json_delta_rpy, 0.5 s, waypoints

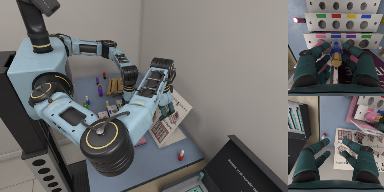R 452 -271 309, 15 3 -99, -20 98 0, 30, tips 19 -23 131, 19 23 131, -19 23 131, -19 -23 131. L 375 -80 188, 1 1 -100, 0 100 1, 31, tips 19 24 131, 19 -23 131, -19 -23 131, -19 23 131. Base. Camera 169 -678 767, 34 71 -61, 92 -38 7

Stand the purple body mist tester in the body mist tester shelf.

{"right": {"position": {"x": 0.1, "y": 0.7, "z": 0.2}, "rotation": {"roll": -0.1, "pitch": 0.0, "yaw": 0.0}, "thumb": {"thumb_x": 0.2, "thumb_y": 0.2, "thumb_z": -0.1}, "index": {"index_x": 0.0, "index_y": 0.1, "index_z": -0.2}, "middle": {"middle_x": 0.0, "middle_y": 0.0, "middle_z": -0.1}, "ring": {"ring_x": 0.0, "ring_y": 0.0, "ring_z": -0.1}}, "left": {"position": {"x": -0.3, "y": 0.4, "z": 31.9}, "rotation": {"roll": -0.2, "pitch": 0.0, "yaw": 0.0}, "grip": 0.26, "thumb": {"thumb_x": 0.0, "thumb_y": -1.4, "thumb_z": -0.1}, "index": {"index_x": 0.0, "index_y": -0.2, "index_z": -0.2}, "middle": {"middle_x": 0.0, "middle_y": -0.3, "middle_z": -0.2}, "ring": {"ring_x": 0.0, "ring_y": 0.3, "ring_z": 0.0}}}
